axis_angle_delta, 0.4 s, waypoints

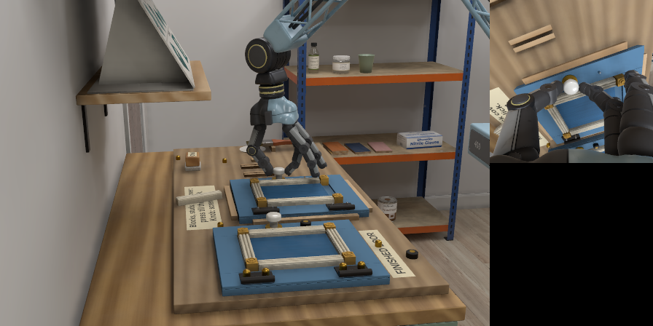R 654 -73 71, -9 2 -100, -96 26 10, 26, tips 0 -26 175, 30 102 174, 0 23 178, -30 93 177. Base. Camera 743 1292 507, 0 -95 -30, -100 1 -1

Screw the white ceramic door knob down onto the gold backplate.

position: -0.1 0.1 -0.2; rotation: 0.01 0.00 1.00 47.1; gripper: 3.5; thumb: 0.0 -0.4 0.0; index: 0.0 0.5 -0.2; middle: 0.0 0.5 0.0; ring: 0.0 0.6 -0.3
base: 0.1 0.0 0.0
